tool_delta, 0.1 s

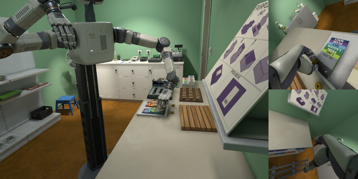R -283 34 777, 0 100 0, 64 0 -77, 96, tips 15 -12 123, 21 106 124, 4 106 125, -13 107 122, -28 104 102. L 174 504 1154, 0 100 0, 68 0 74, 18, tips 17 -31 124, 24 -64 125, 6 -64 125, -10 -40 62, -21 -39 56. Base. Camera 559, -1 29 96, 100 5 0

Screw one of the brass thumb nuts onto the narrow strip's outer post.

R499501500500500500500 L500498499500500550484t497489497i500504499m500504499r500500497l501500498 B500500500
